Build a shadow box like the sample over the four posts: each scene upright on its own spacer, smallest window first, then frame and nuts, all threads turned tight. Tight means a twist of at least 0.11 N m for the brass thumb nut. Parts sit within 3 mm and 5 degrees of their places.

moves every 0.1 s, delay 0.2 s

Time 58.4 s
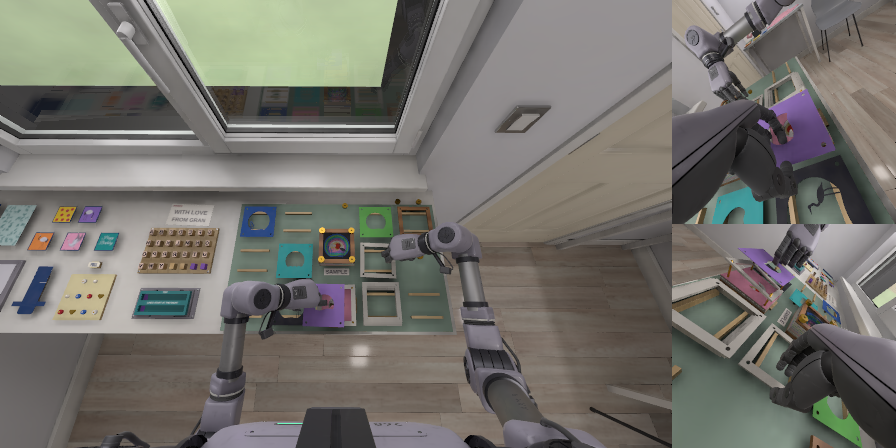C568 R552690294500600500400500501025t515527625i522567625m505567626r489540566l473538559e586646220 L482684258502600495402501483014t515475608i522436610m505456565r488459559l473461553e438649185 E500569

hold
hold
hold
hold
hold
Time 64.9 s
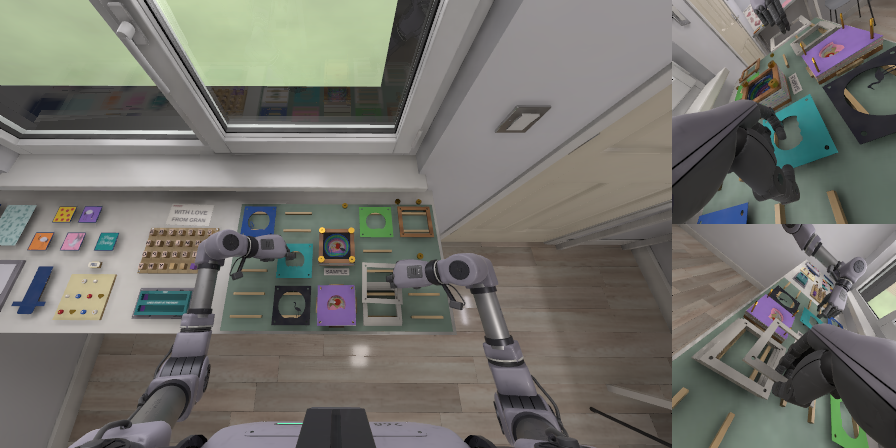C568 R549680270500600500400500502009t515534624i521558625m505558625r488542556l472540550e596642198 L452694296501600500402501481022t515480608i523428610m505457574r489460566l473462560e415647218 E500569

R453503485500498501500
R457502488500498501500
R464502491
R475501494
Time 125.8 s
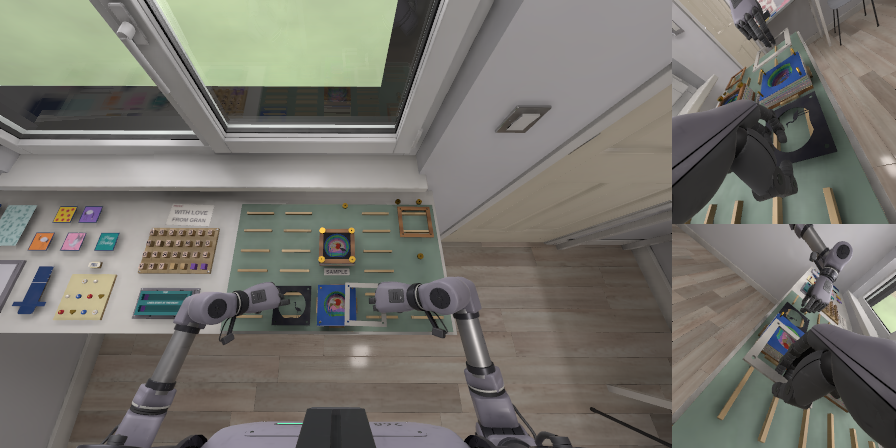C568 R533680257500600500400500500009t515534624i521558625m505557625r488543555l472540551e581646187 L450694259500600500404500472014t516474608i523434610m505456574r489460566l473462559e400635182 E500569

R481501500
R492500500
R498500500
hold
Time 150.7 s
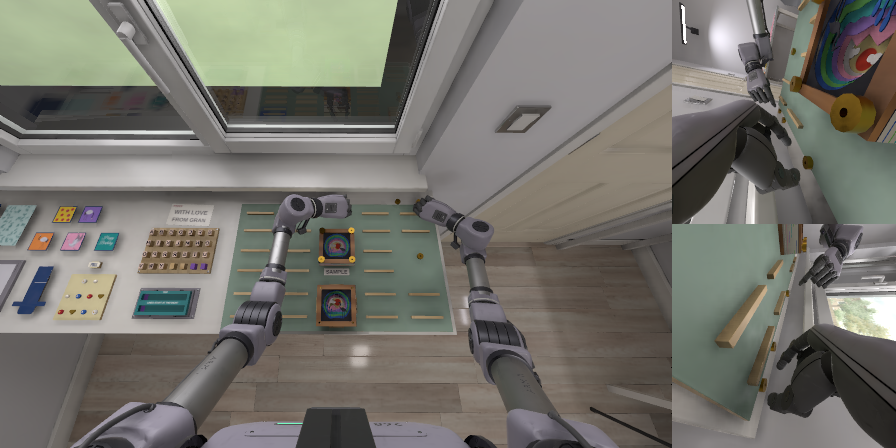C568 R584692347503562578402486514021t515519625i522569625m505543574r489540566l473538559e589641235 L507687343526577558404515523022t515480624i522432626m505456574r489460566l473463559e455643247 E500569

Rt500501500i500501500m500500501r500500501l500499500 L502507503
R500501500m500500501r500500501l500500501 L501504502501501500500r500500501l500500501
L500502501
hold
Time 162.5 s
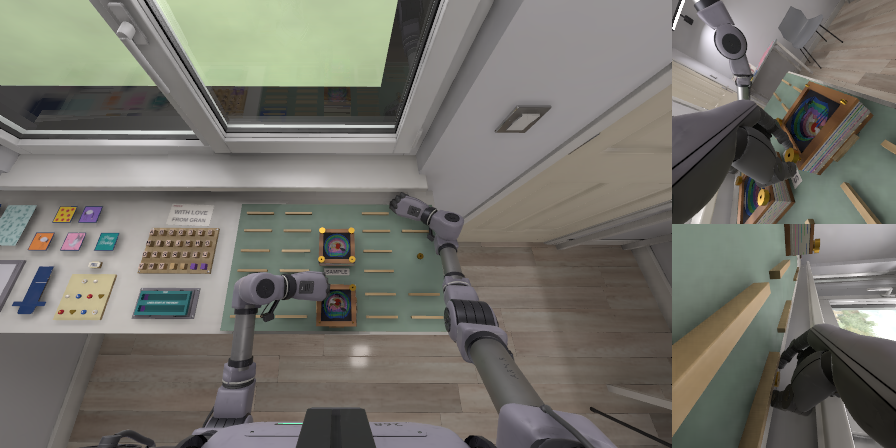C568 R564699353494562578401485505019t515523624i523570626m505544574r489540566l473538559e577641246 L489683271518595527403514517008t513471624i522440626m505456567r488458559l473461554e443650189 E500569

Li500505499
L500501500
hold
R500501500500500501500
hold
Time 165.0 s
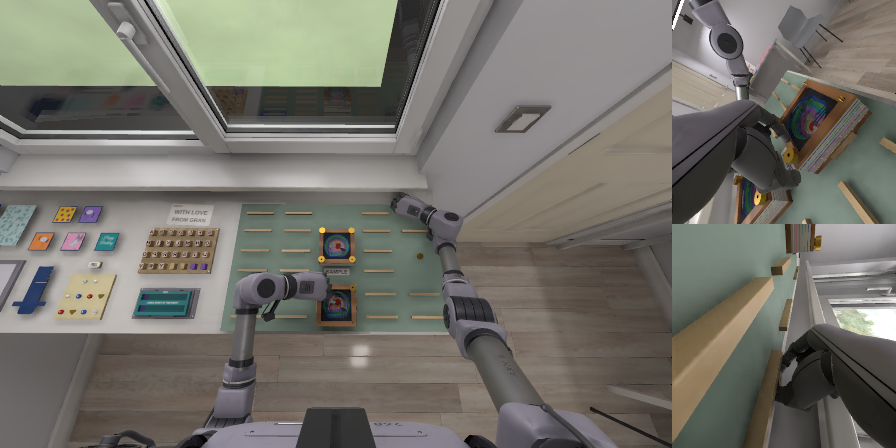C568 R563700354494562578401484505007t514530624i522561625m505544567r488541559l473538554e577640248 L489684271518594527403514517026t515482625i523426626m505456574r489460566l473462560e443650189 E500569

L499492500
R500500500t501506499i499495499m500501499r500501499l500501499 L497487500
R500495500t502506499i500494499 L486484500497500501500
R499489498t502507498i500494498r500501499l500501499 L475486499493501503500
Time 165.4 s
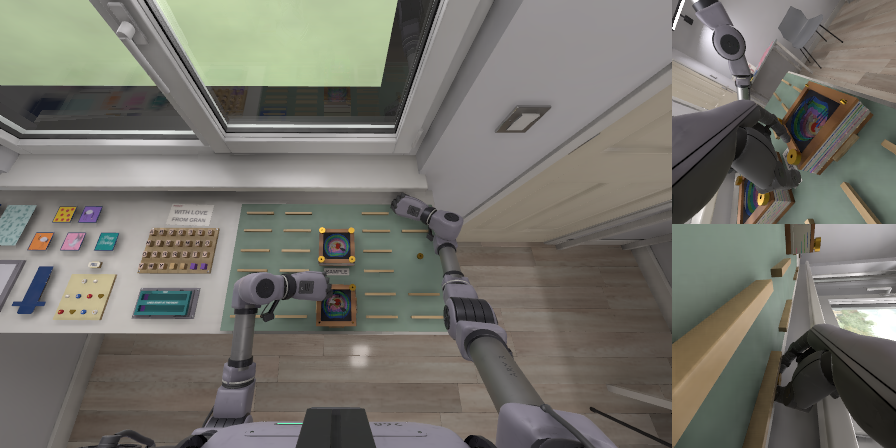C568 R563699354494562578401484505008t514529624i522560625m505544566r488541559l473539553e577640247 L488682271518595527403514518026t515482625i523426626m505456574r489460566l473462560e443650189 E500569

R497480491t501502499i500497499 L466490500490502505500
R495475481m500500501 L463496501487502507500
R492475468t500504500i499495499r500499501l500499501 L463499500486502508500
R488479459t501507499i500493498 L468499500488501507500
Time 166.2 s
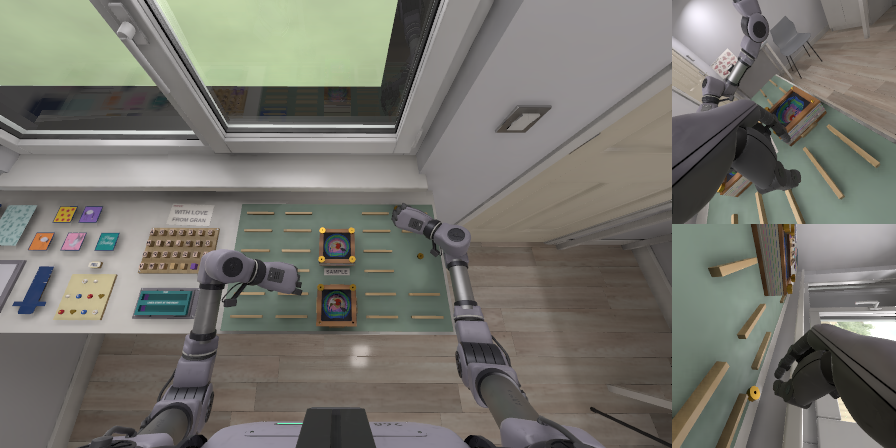C568 R557685333493563578401485503000t516538622i521552623m505545565r488542558l473539552e582647223 L465676270505600501402505518026t515482625i523426626m505456574r489460566l473462560e419649204 E500569

R483492446500490501500l500500502 L500500500
R484492448500490501500m500500501
R488494462500492501500
R494498483
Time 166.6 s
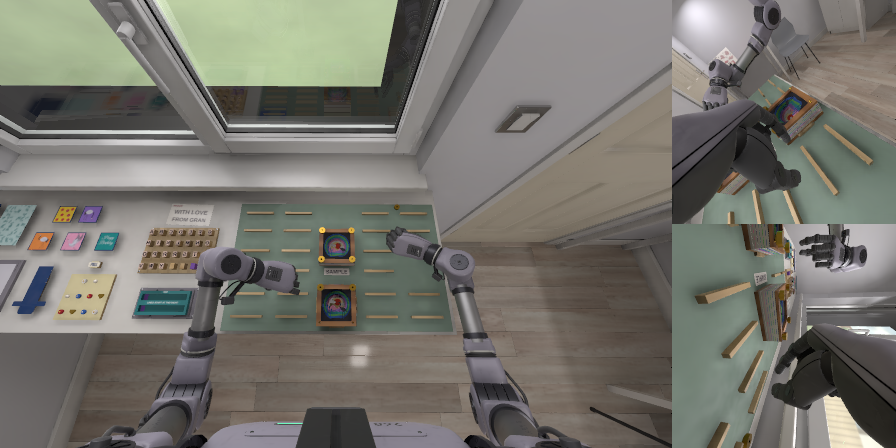C568 R550682310483562577402485490005t515532624i522561626m505543574r489540566l473537559e586647203 L464676270504600499402504519026t515482625i523426626m505456574r489460566l473462560e418648206 E500569

hold
hold
hold
R503501507498501500500t500499500i500501500
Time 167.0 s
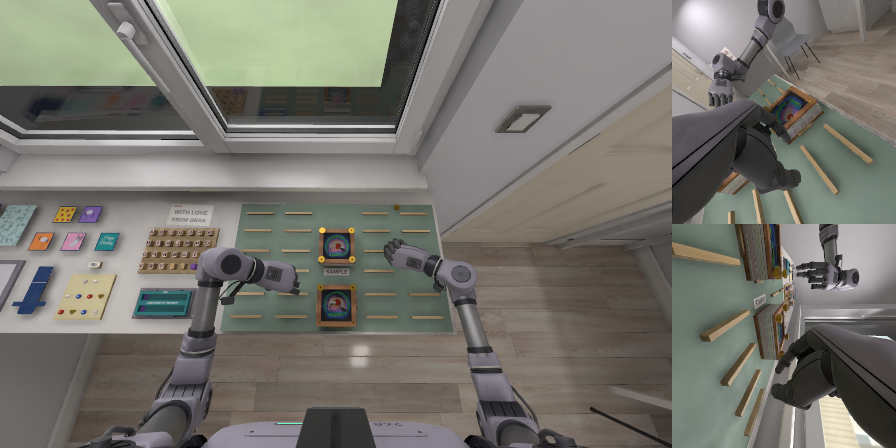C568 R547680303479562576402484485005t515532624i522561626m505543574r489540566l473537559e588646195 L464676270504600499402504519026t515482625i523426626m505456574r489460566l473462560e418648206 E500569

R506501516496502499500t500495500i500505500
R510502530493503498500t500492500i501508500
R514504541491505498500t500492500i501508500
R517505548489506497500
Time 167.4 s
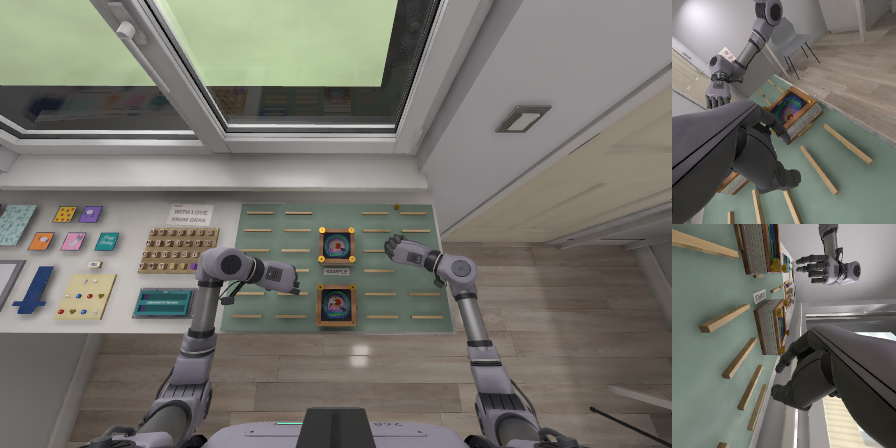C568 R549681308481565573402485488009t515529624i522564626m505543574r489540566l473537559e588646199 L464676270504600499402504519026t515482625i523426626m505456574r489460566l473462560e418648206 E500569

R517506549488506497500i500502500
R517507549488506497500
R515509544489506497500
R511512537492504498500
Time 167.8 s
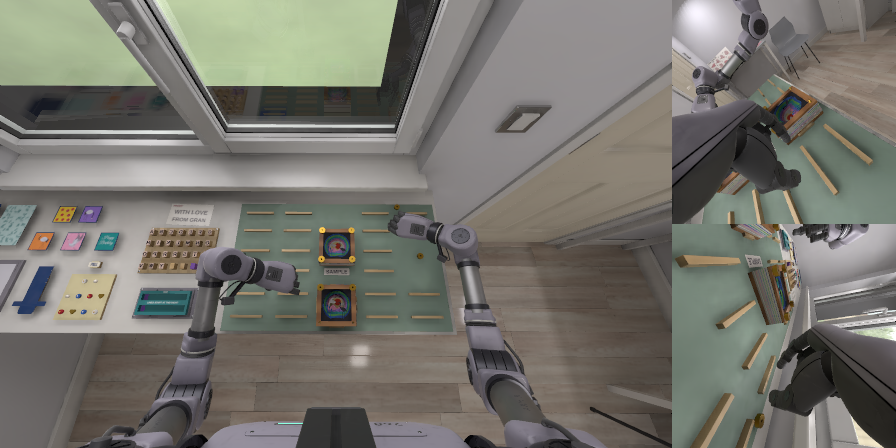C568 R556684327488577563401487498019t515523624i523570626m505543574r489540566l473537559e587646220 L464676270504600499402504519026t515482625i523426626m505456574r489460566l473462560e418648206 E500569

R508515530496502499500
R505513519498501499500
R503508510
R502504505
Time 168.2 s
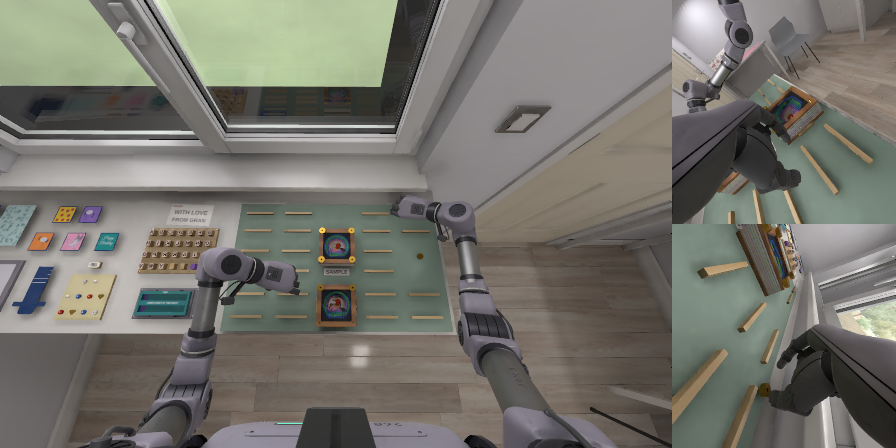C568 R561690342492583556401489504019t515523624i523570626m505543574r489540566l473537559e584642239 L464676270504600499402504519026t515482625i523426626m505456574r489460566l473462560e418649206 E500569

hold
R500501501
hold
hold
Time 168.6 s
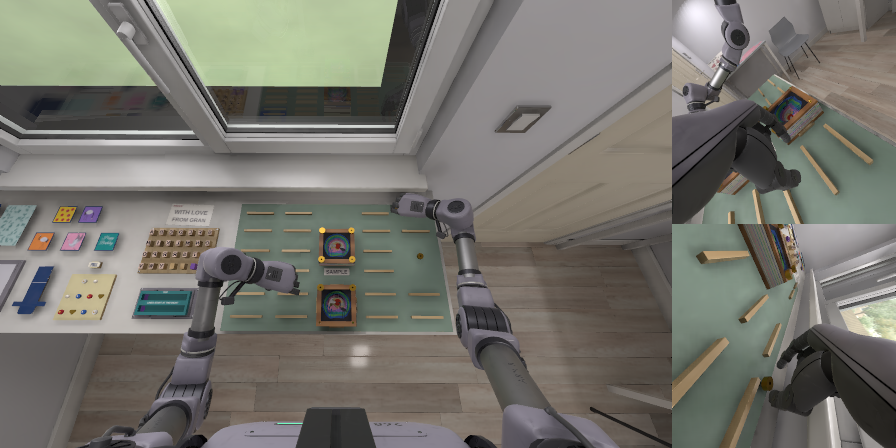C568 R562691344493583555401489504019t515523624i523570626m505543574r489540566l473537559e583640242 L464676270504600499402504519026t515482625i523426626m505456574r489460566l473462560e418649206 E500569

hold
R500504502
R499508504
R499510506
R499510506
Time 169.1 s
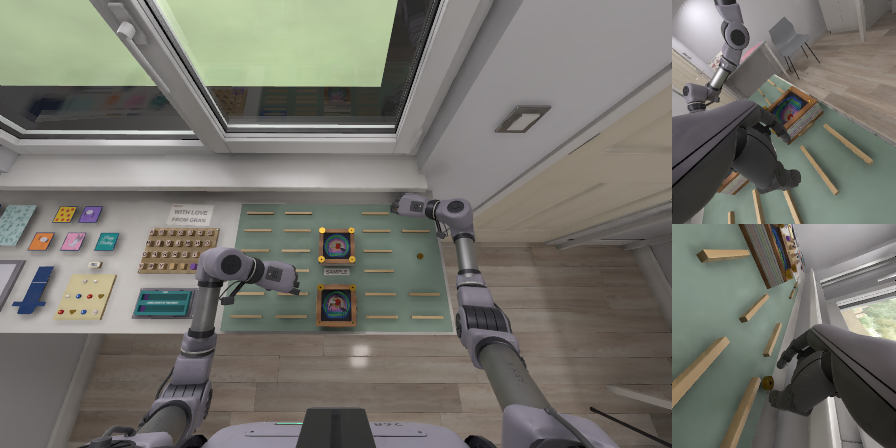C568 R562692344493583555401489504019t515523624i523570626m505543574r489540566l473537559e583640243 L464676270504600499402504519026t515482625i523426626m505456574r489460566l473462560e418648206 E500569

R500509505
R500507504
R500504502
hold
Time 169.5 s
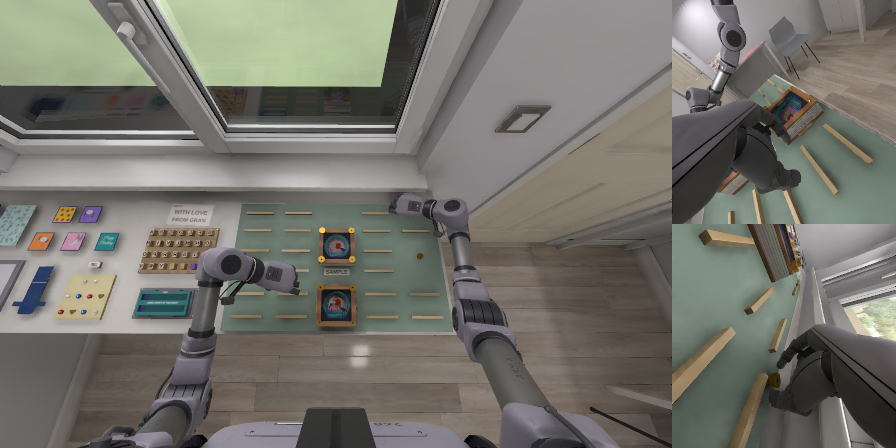C568 R561696346493583555401489504019t515523624i523570626m505543574r489540566l473537559e581639246 L464676270504600499402504519026t515482625i523426626m505456574r489460566l473462560e418649206 E500569

hold
hold
Rt501502500i500498500
Rt500505500i499494500
hold
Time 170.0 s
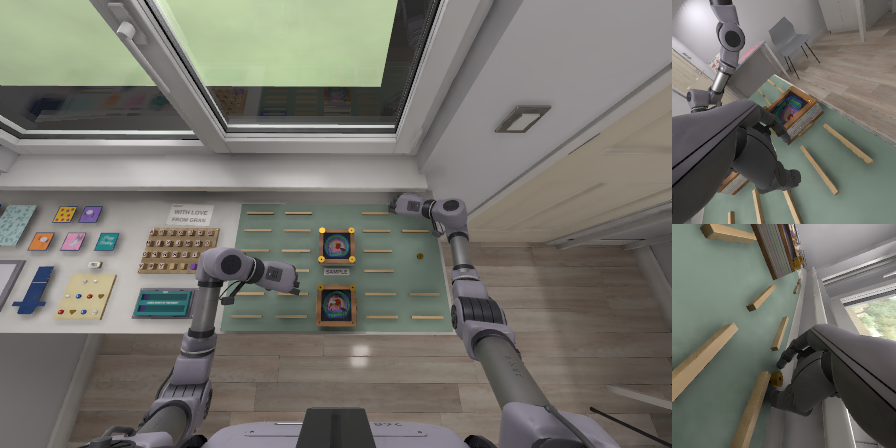C568 R561697347493583555401489504019t515523624i523570626m505543574r489540566l473537559e581639247 L464676270504600499402504519026t515482625i523426626m505456574r489460566l473462560e418649206 E500569

Rt500505500i499494500
Rt500504500
Rt500504500
Rt500502500i499495499
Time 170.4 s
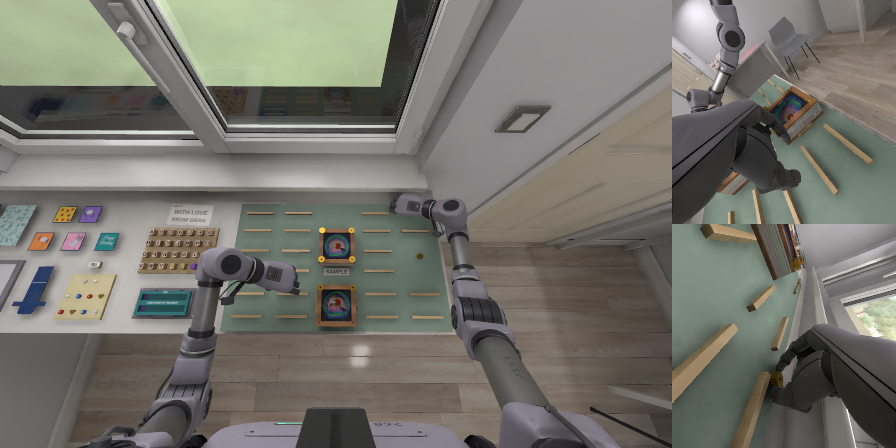C568 R561697347493583555401489504010t515528624i522564626m505543574r489540566l473537559e581639247 L464676270504600499402504519026t515482625i523426626m505456574r489460566l473462560e418649206 E500569

Rt501507498i499490497m500500498r500501498l500501499
Ri499491497m500500497r500500497l500500497
Rm500500497r500500497
Rm500500497r500500497l500500498
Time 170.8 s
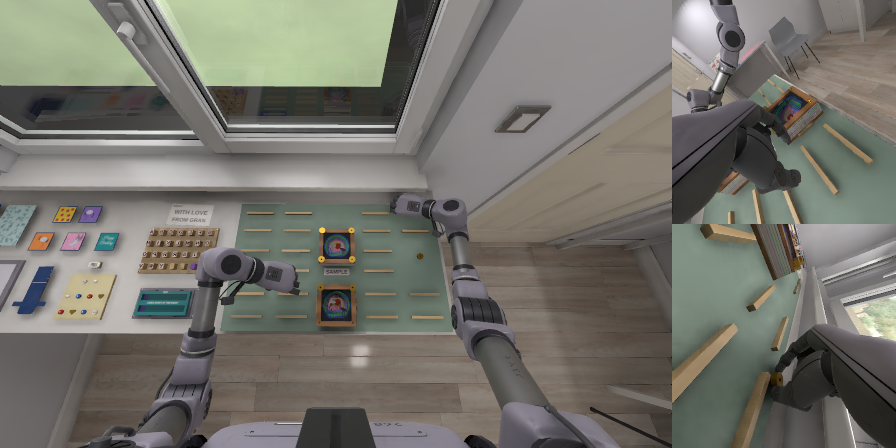C568 R561697347493583555401489504009t514529624i522563626m505543573r489540565l473538559e581639247 L464676270504600499402504519026t515482625i523426626m505456574r489460566l473462560e418649206 E500569

Rm500500497r500500497l500500498
Rm500500497r500500497l500500498
Rm500500497r500501498l500500498
Rm500500497r500501498l500501498
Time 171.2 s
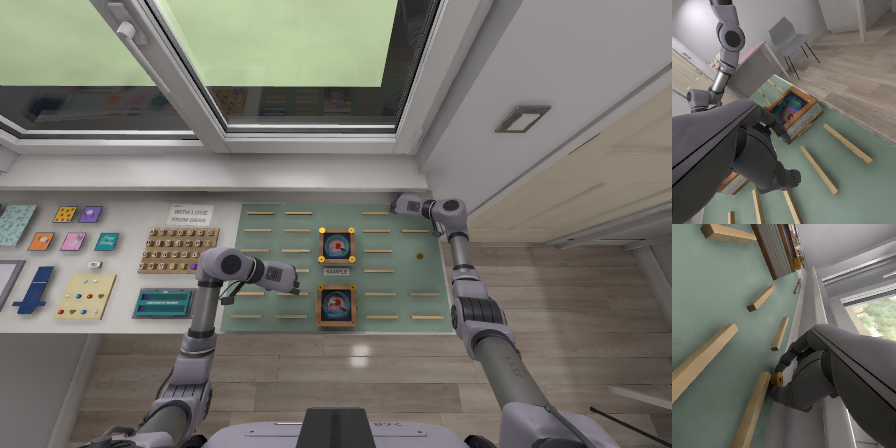C568 R561697347493583555401489504009t514529624i522562626m505544569r489540561l473538556e581639247 L464676270504600499402504519026t515482625i523426626m505456574r489460566l473462560e418648206 E500569

Rm500501498r500501499
Rr500501499l500501499
Rl500501499
hold
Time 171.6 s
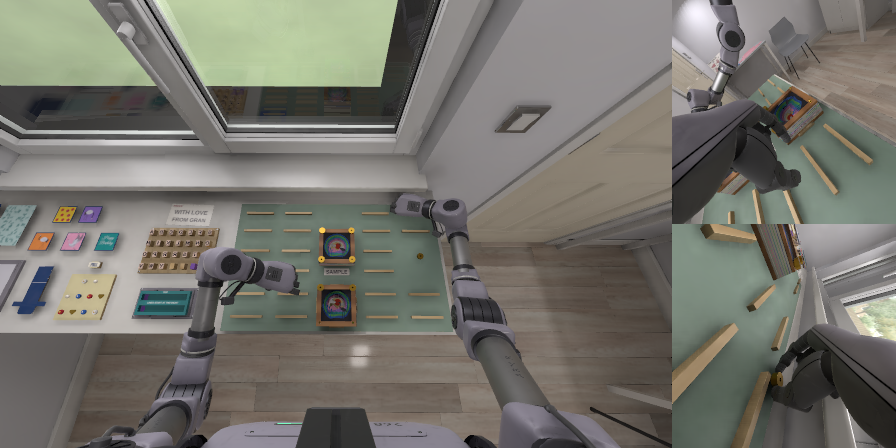C568 R561697347493583555401489504009t514529624i522562626m505544566r488541559l473538553e581639247 L464676270504600499402504519026t515482625i523426626m505456574r489460566l473462560e418648206 E500569

R500500501
hold
R500500501501500500500
hold
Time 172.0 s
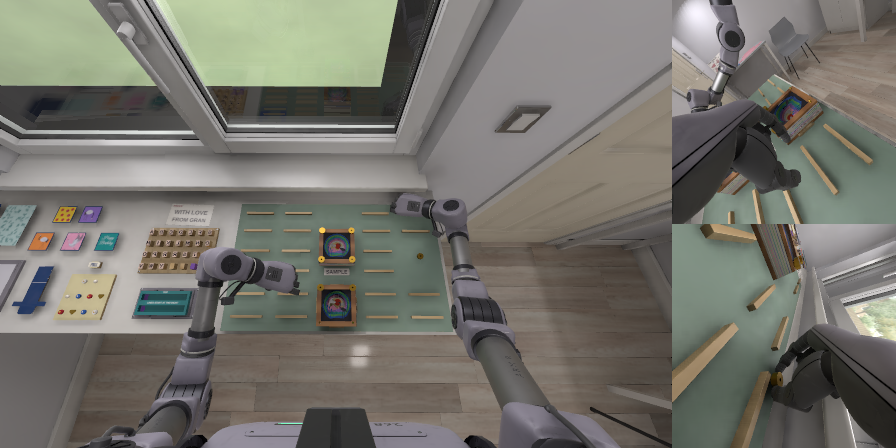C568 R561697347493583555401489504009t514529624i522562625m505544566r488542558l472539552e581639247 L464676270504600499402504519026t515482625i523426626m505456574r489460566l473462560e418648206 E500569

Ri499493498
hold
R500498500m500500499
R500496499t501507499r500500499
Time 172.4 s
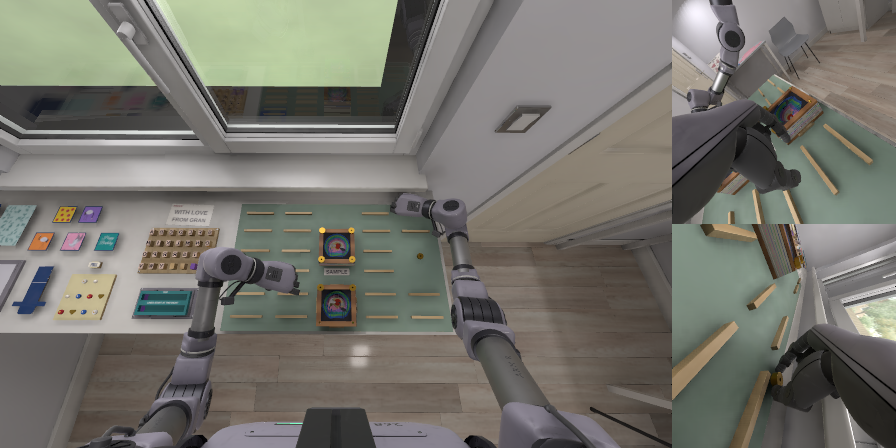C568 R561697347493583556401489504007t514530624i522560625m505544566r488542558l472539552e581639247 L464676270504600499402504519026t515482625i523426626m505456574r489460566l473462560e418648206 E500569

R501493499i499492498
R501491499t501508498m500500499r500501499l500501499
R500491500r500501499
R500492500t502506498i500494498
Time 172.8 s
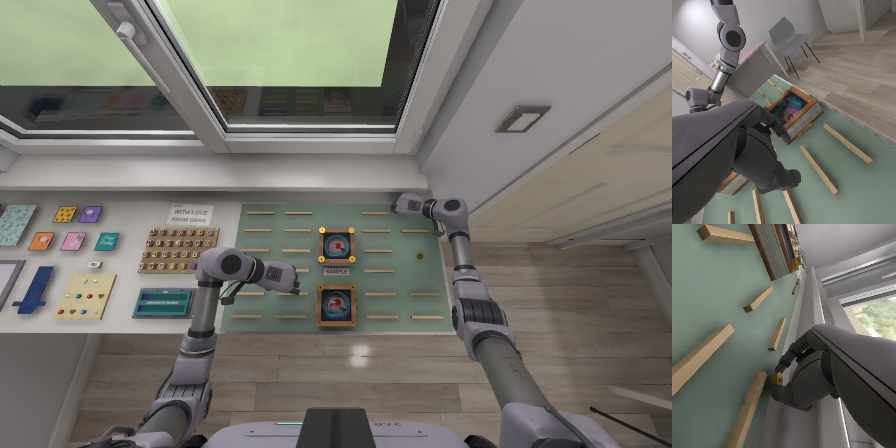C568 R561695347493583556401489504007t514530624i522560625m505544565r488542557l472539552e581639247 L464676270504600499402504519026t515482625i523426626m505456574r489460566l473462560e418648206 E500569

R500495500t502505499i500495498
Rt502504499m500500501r500499502l500499501
R500499500t501505499m500500502l500499502
Rt501508498i499492498m500500501l500499501
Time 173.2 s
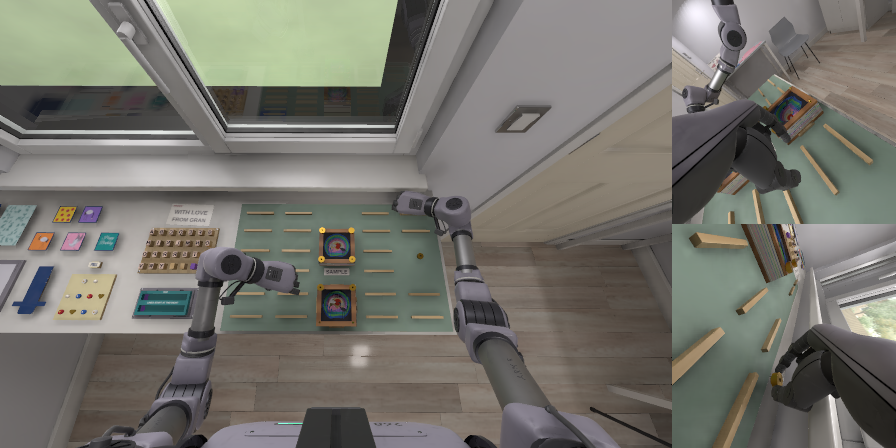C568 R561692347494583556401489504007t514530624i522560625m505544564r488543557l472540552e582639246 L464676270504600499402504519026t515482625i523426626m505456574r489460566l473462560e418648206 E500569

Rt501510497i499491497m500500499r500500499l500500499
R499498497i499490497r500501498
R498493491t502510498m500500498l500501499
R495488480i499491497l500501499
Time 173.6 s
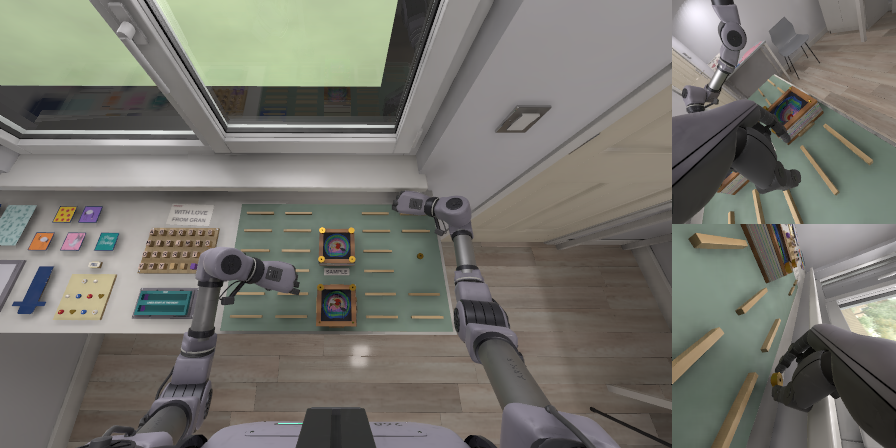C568 R561692347493583556401489504007t513530624i522560625m505544565r488542558l472539552e582639246 L464676270504600499402504519026t515482625i523426626m505456574r489460566l473462560e418648206 E500569

R492483469t502509498r500500499
R488483459500499500500t502508498i499492497
R486487453500497500500t503507499i500493498
R483491450500495500500t503506499i500494498r500500501
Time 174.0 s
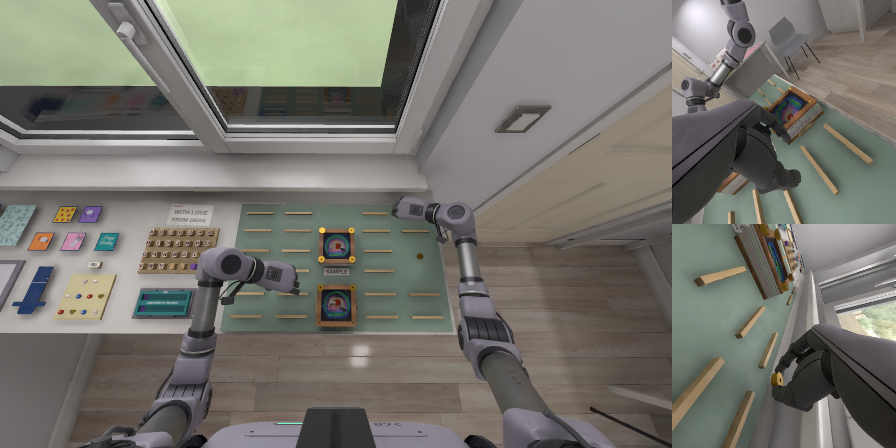C568 R559686337494583556401490504007t513530624i522560625m505544563r488543556l472540551e584643236 L464676270504600499402504519026t515482625i523426626m505456574r489460566l473462560e418649206 E500569

R483492450499494501500t502505499m500500501l500499501
R483492450499493501500t501504499i500496499m500500502r500499502l500499502
R484493448500492500500t501503499i500497499m500500503r500499503l500499503
R484493449500492500500m500499504r500499503l500499503
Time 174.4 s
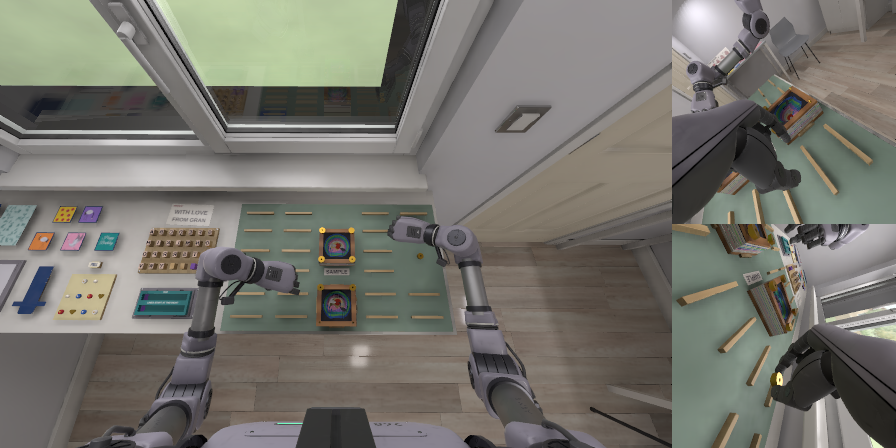C568 R551682316490583555401490497008t514530624i522560625m505544564r488543557l472540551e588646218 L464676270504600499402504519026t515482625i523426626m505456574r489460566l473462560e418648206 E500569

R483493450500493501500i500498499m500499504r500499503
R482493450499493501500t501506499i500495499
R481496451499493501500t501510497i499491497m500500499r500500499
R479499452500493500500t501512497i499488496m500500497r500501498l500501498
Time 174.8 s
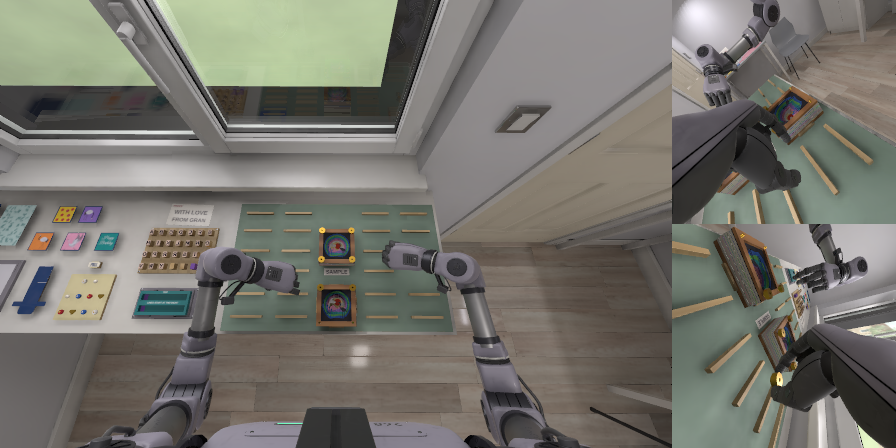C568 R544679294485583554401490487008t515529624i522561626m505543568r488541561l473539555e591645200 L464676270504600499402504519026t515482625i523426626m505456574r489460566l473462560e418648206 E500569

R477502455500493500500t501510497i499489496r500501497
R475503455500493501500t501509498i499491497m500500497r500501497l500501498
R476503457499493501500t502508498l500501498
R476503455499493500500m500501498r500501498
